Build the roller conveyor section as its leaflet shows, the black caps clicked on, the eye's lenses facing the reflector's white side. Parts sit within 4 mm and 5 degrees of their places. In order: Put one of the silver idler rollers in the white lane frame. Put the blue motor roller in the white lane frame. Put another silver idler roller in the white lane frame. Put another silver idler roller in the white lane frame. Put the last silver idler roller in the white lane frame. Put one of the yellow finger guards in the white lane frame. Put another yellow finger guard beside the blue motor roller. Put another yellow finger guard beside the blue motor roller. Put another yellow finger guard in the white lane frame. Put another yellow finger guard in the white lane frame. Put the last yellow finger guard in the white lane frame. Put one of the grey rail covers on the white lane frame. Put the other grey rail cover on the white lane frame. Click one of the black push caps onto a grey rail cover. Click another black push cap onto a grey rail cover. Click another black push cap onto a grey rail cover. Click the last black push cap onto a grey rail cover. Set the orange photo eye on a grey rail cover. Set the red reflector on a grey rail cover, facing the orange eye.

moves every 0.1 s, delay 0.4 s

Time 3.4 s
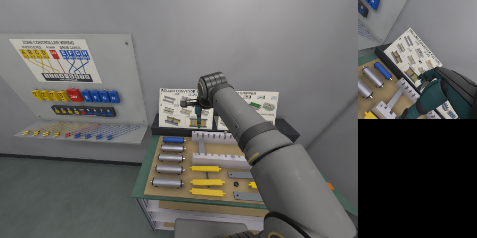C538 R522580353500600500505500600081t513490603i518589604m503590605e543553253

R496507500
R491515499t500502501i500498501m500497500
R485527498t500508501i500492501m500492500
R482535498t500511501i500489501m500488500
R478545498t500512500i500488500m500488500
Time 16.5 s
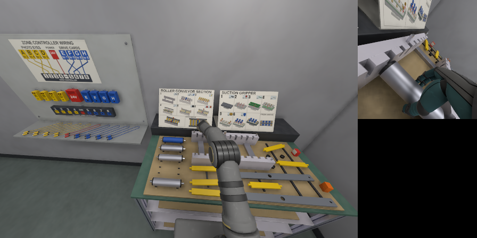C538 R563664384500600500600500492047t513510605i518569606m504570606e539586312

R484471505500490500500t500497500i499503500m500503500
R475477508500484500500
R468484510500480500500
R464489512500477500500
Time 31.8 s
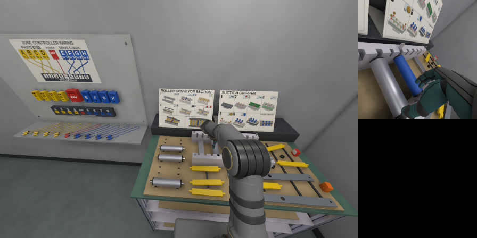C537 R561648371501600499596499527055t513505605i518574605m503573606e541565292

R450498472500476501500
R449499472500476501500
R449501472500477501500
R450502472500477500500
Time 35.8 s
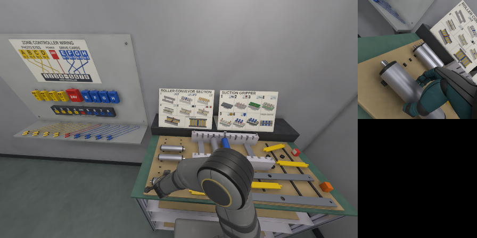C537 R484672328500600500506500600045t513511605i518568605m503569605e524561279

Rt501518497i500489498m500496499
Rt502526494i500483497m500493498
hold
Rt502525493i499483496m500491498
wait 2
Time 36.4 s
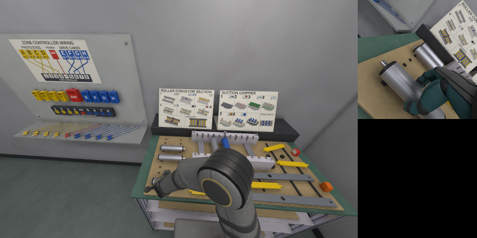C537 R484672328500600500506500600036t513515604i518564605m503564605e524561279

R501491501
R503482501500501500500
R507471503500503500500
R515463506500505500500
R526459512500510500500
R538458517500514500500
R548462521500518500500
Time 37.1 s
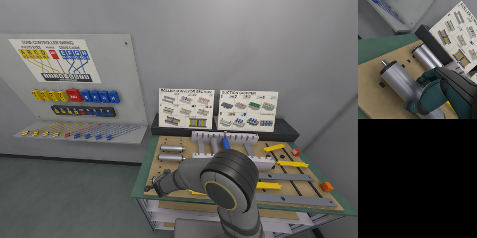C538 R485669328500600500507500600036t513515604i517564605m503564605e526560278

R554467524500520500500
R557472525500521500500
R558475526500522500500
R560478527500522499500
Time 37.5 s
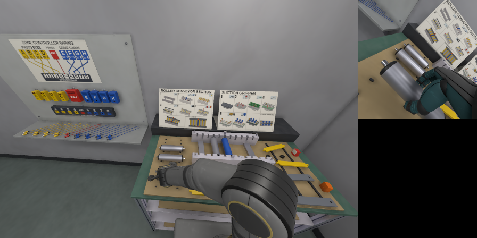C537 R494656333500600500519500598036t513515604i517564605m503564605e533556269

R561481527500523499500
R562483527500523499500
R561485527500523500500
R562487527500523500500
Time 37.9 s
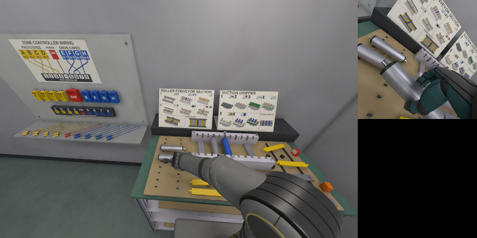C537 R513646341499600500543500590036t513515604i517564605m503564605e538554262

R562489527500523500500
R562490528500523499500
R562492528501523499500
R562494528501523499500
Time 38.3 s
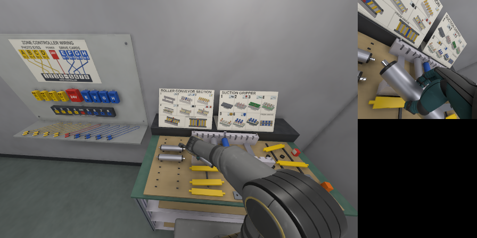C537 R534641351499600500566501575036t513515604i517564605m503564605e540554264

R562496527501523500500
R562497527500523500500
R562499527500523500500
R562503528500523499500
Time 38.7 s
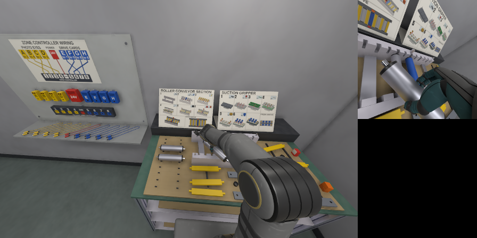C537 R557638361500600500586500552036t513515604i517564605m503564605e542557275

R561506527501523499500
R560511526501523499500
R556516525501521499500
R547523521501517500500
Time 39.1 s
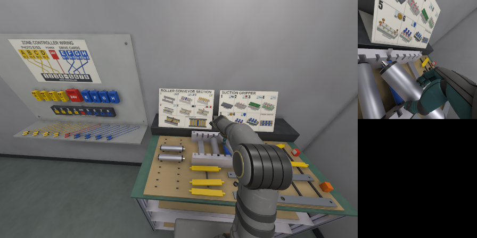C538 R576638370499600499596501529036t513515604i517564605m503564605e544561285

R535528516501513500500
R521528509501508500500
R509524504
R502515502
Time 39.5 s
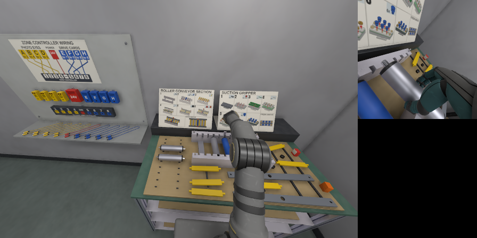C538 R598643380499600499600501500036t513515604i517564605m503564605e551576304

R500507500
Rt501525493m501490497
hold
hold
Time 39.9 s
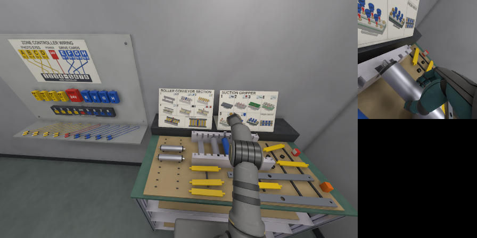C538 R603652382499600500600501493036t513515604i517564605m503564605e554583308

hold
hold
R499498499
hold
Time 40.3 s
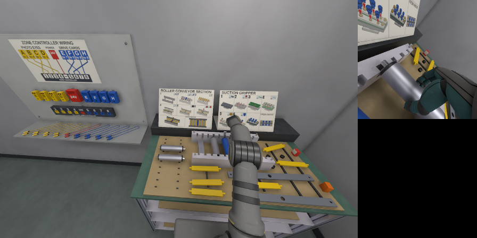C538 R603653382499600500600501493036t512515604i517564605m504564605e554584309

hold
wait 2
R500499500
R499500500499501500500
R499503500
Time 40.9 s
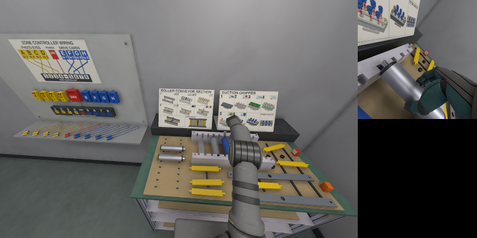C538 R603653382499600500600501494036t512515604i517564605m504564605e554584309

R499504500
R500506499
R500506499
R501506499
R501505500
R501505500
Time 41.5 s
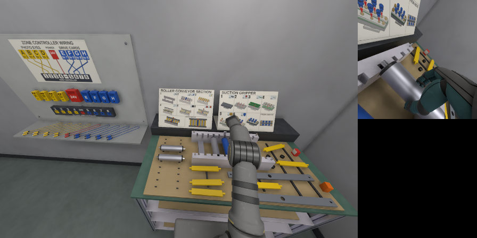C538 R603654382499600499600500493036t512515604i517564605m504564605e554585310

R500505499e504501500
R500505499
R500506499
R500506500
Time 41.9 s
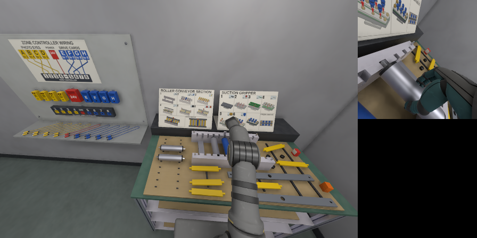C538 R603657382499600499600500493036t512515604i517564605m504564605e554586310

R500506500
R500505500
R500505500
R500505499t503525494m500490497
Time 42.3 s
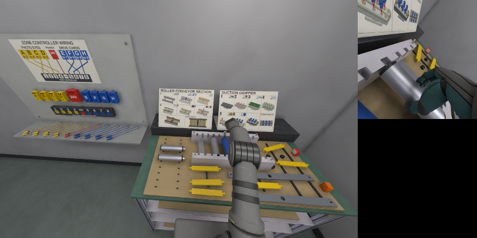C538 R603659382500600499600500493036t512515604i517564605m504564605e555586310

R500506499
R500505499
R500504500
R500502500
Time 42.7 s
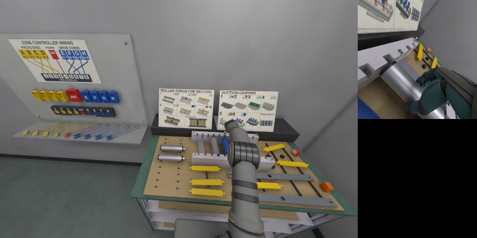C538 R603662382500600499600500493036t512515604i517564605m504564605e555588311

hold
hold
hold
R500500499t501513498i500491499m500495499
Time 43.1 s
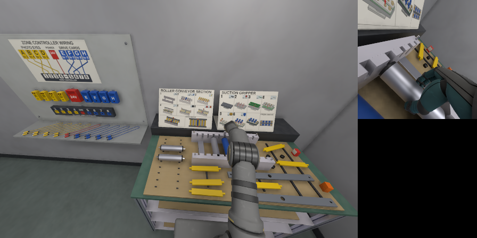C538 R603664382500600499600500493036t512515605i517564605m503564605e555588311

Rt500499500i500499500m500499500
Ri500501500m500501500
R500500500t500499500i500502500m500502500
Rt500499500i500502500m500502500
Rt500498500i500503500m500503500
Rt500495500i500504500m500504500
Rt500497500i500502500m500502500
Rt500499500
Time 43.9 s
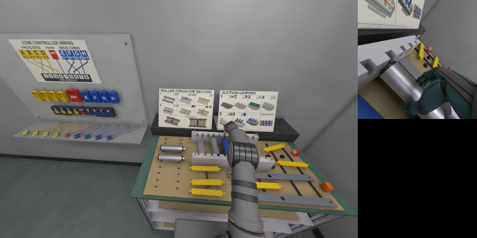C538 R603664382500600499600500493041t512513605i518566606m503566606e555589311

Ri500499500m500499500
R500494500t500498500i500502500m500502500
R500484500
R496472499500498500500
R489464498500495500500
R475463497500490500500t500497500i500503500m500503500
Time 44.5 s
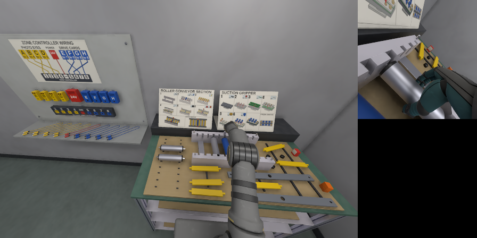C538 R603665382500600499600500493046t512510605i518569606m503569606e555589312

R459468496500484500500
R447476494500479500500
R441483493500477500500
R440488492500477500500
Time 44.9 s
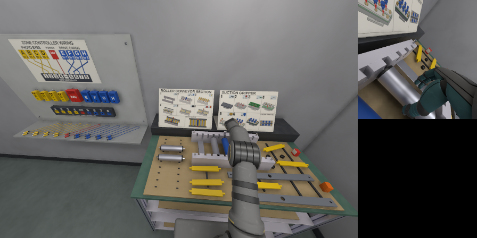C538 R601657382500600499600500495050t512508605i518571606m503571605e554585309

R440491493499477500500
R439494493499477500500
R439495493499476501500
R440497493500476501500
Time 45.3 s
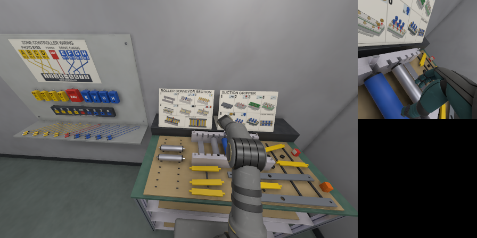C538 R586648380500600500599500517055t512505605i518573606m503573605e547572301

R440498493500476501500
R440500493500477500500
R439501493500477500500
R440502493500477500500
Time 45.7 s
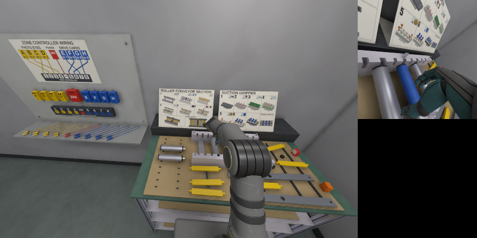C538 R565645377501600500590500543056t512505605i518573606m503573605e541565293

R440503493500476501500
R441504493500476501500
R440506493500476501500
R440508493500477500500
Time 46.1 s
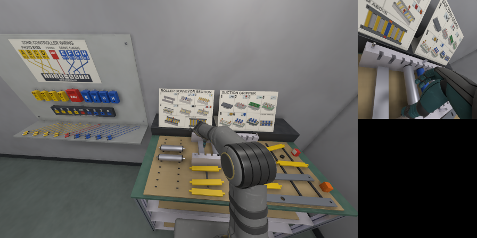C537 R544645375501600500574500567056t512505605i518573606m503574605e538562287

R440510494500477500500e493504505
R441513494500477500500
R442516494500477501500
R446520494500478501500
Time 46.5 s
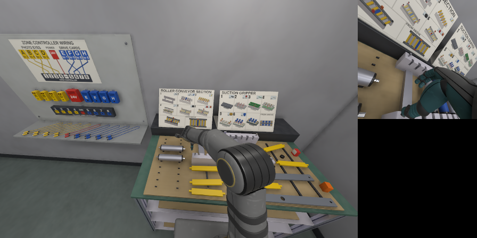C537 R523646372500600500552500585056t512505605i518573606m503574605e535561284

R453523494500481501500
R465525496500486500500
R478524497500491500500
R488519499500495500500
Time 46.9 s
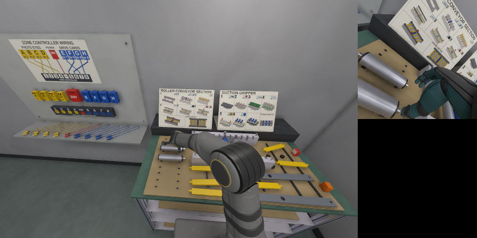C537 R502651370501600500527500596056t512505605i518573606m503574605e532563286

hold
hold
R501500500500500501500
hold
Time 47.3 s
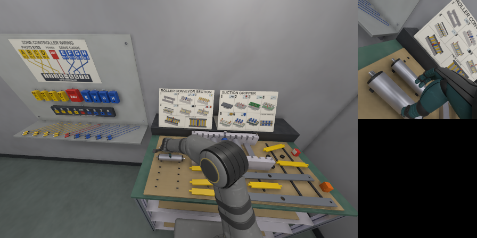C537 R488659368501600500508500600056t512505605i518573606m503574605e527566291

hold
hold
hold
hold
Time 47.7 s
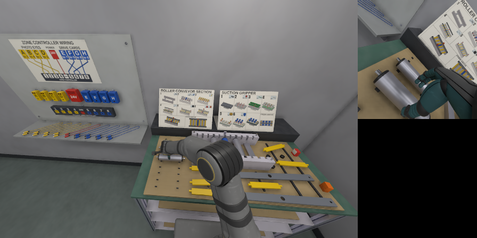C537 R486662368501600500507500600056t512505605i518573606m503574605e526567292

R502500501
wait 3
R501506500
R501514500
R501521500
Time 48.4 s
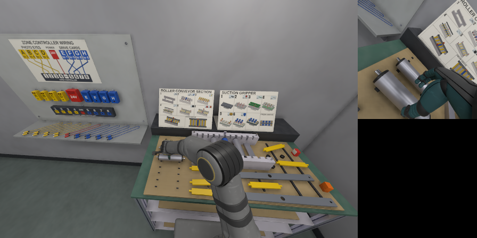C537 R487662368500600500507500600056t512505605i518573606m503574605e526567292

R501522500i500499500m500497500
R501520500t500502500i500497500
R501516500
R501510500
R501504500t500499500i500501500
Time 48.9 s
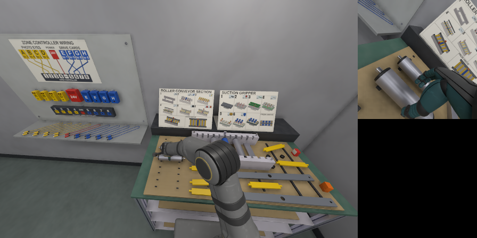C537 R487666368500600500507500600056t512505605i518573606m503574605e524569293

Rt501505500i500496500m500497500
Rt500500499i500498500
Rt500502500i500496500m500495500
Rt500503500i500495500m500495500
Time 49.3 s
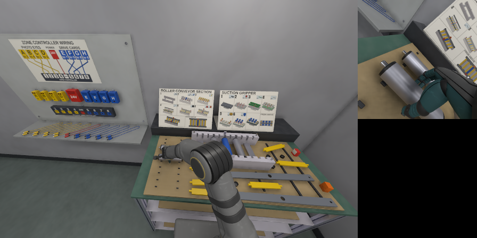C537 R487672368500600500507500600051t512507605i518571606m503571605e522572295

Rt500505500m500495500
Ri500495500m500495500
Rt500504500i500499500m500500499
Rt500501500
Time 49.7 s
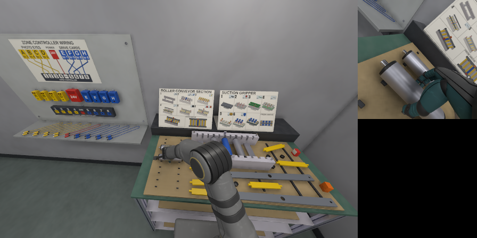C537 R487672368500600500507500600047t513508605i518568606m503568606e522572295

Rt500509499i500493499m500496499
Rt501518496i500486497m500492498
Rt502524494i499482496m500489498
hold
Rt502524494i499482496m500489498
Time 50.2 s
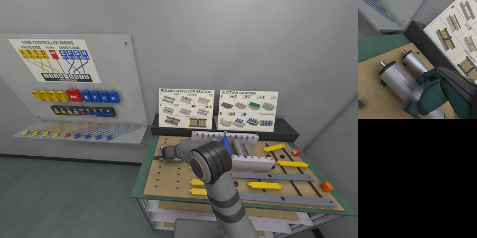C538 R487672368500600500507500600040t513513605i518565606m503565605e522572295

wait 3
R501491500
R501482500
R503467501500502500500
R507457502500504500500
R514449504500510500500
R521447506500516500500
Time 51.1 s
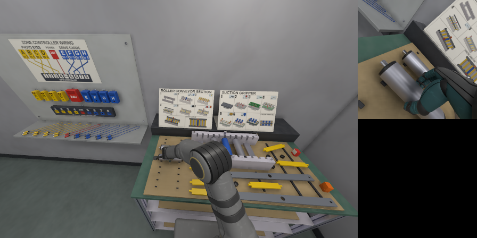C538 R487672368500600500507500600036t513514605i517563606m503563606e522572295

R527453508500521500500
R529462508500523500500
R532473509500524500500
R532479510500524500500
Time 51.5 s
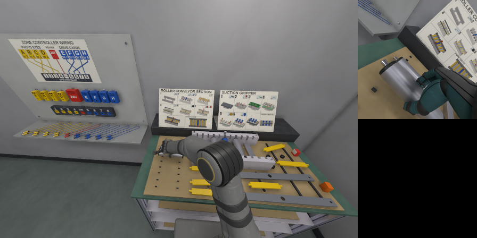C538 R489659369500600500511500599036t513514605i517562606m503563606e526567291

R531484510500524500500
R531487510500524500500
R531491509500524500500
R531493509500524500500
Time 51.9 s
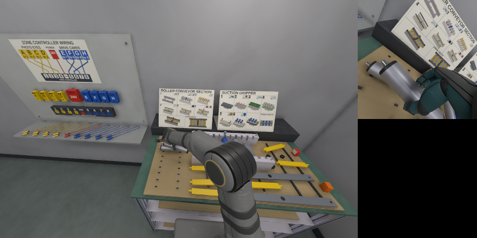C538 R498646371500600500536500593036t513514605i517562606m503563606e529563287

R532496509500524500500t500525493m501491497
R531497509500524500500
R532499509500524500500
R531500509500524500500
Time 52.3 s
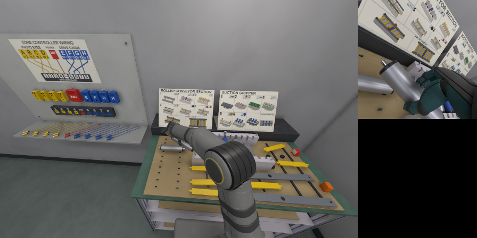C538 R508641375500600500561500579036t513514605i517562606m503563606e530564289

R531501509500524499500
R531503509500524499500
R531505509500524499500
R531507509500524500500
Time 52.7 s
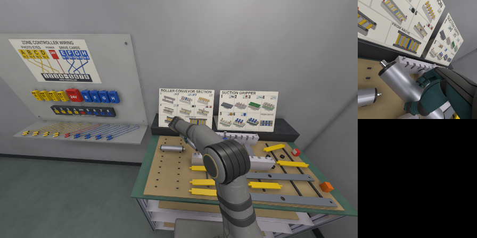C538 R519641378499600500581500558036t512514604i517562606m503563606e529567293

R531509509500523500500
R530510509500523500500
R528512508500521500500t503525494
R524514507501518500500
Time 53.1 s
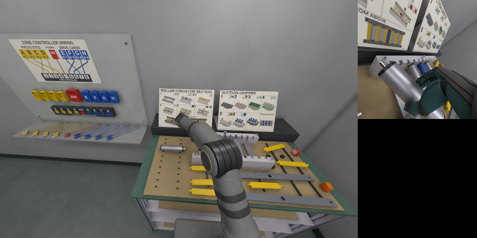C538 R529642381500600500595500532036t512514604i517562606m503563606e529572299

R516518504501512500500
R510519502501507500500
R504514500500503500500
hold
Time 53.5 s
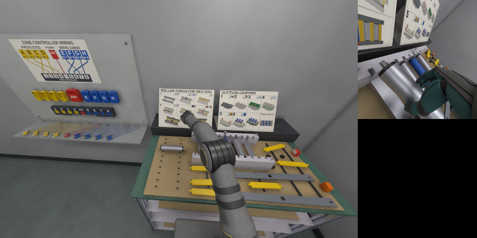C538 R540646385500600500600500502036t512514604i517562606m503563606e531582308

R501500500
hold
hold
hold
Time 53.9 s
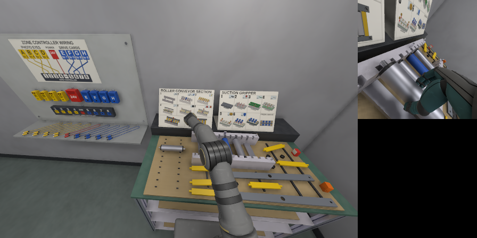C538 R544652386500600500600500493036t512514604i517562606m503563605e531585310

R500499500499500500500
R500501500
R500503500
R501505499499500500500
R501505499
R501505499
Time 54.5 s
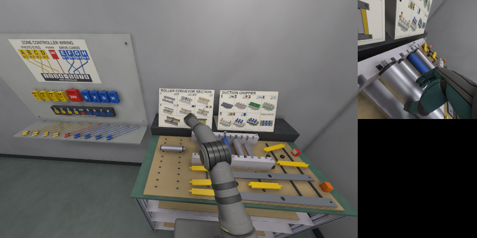C538 R544653386500600499600500493036t512514604i517562606m503563605e531587310

R501505500e504502502
R501505500
R501505500
R501505499
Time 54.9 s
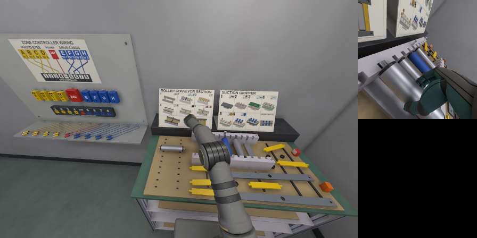C538 R544655386500600498600500493036t512514604i517562606m503563605e531587311

R500506499
R500506499
R501506500
R501505500
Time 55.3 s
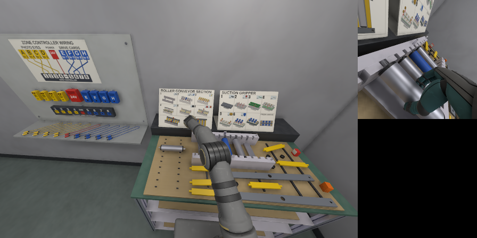C538 R544657386500600498600500493036t512513604i517562606m503563605e532588311

R501505500
R501505499
R501505499
R501505499
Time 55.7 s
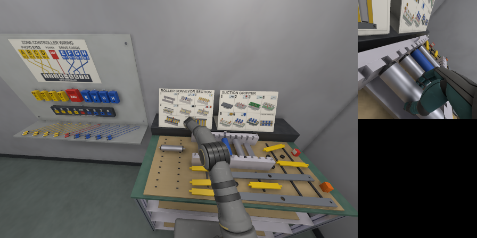C538 R544660386500600498600499493036t512514604i517562606m503563605e531590312

R501505500
R500505500
hold
hold
